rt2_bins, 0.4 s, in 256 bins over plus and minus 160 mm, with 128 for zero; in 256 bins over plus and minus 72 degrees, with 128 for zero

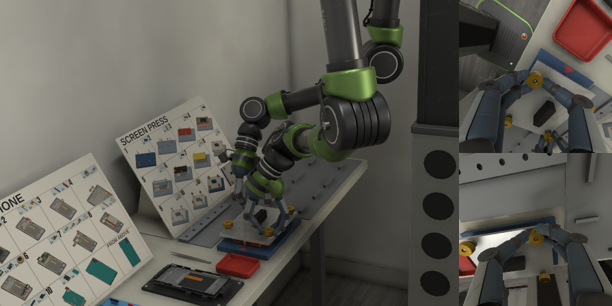R 396 -5 864, -1 -1 -100, -8 -100 2, 13, tips 0 -17 144, 12 9 144, -12 17 146. L 279 115 863, -2 0 -100, 90 43 -1, 14, tips 0 17 144, 12 -17 146, -12 -10 144. Base. Camera -354 1346 1599, 47 -80 -36, -87 -48 -8

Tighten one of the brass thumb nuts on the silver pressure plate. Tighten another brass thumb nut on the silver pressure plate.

0 129 129 128 128 128 126 254 128 128 128 128 128 128 128 128 128 128 128 128 128 128 128 254 128 129 128 128 128 128 128 128 128 128 128 128
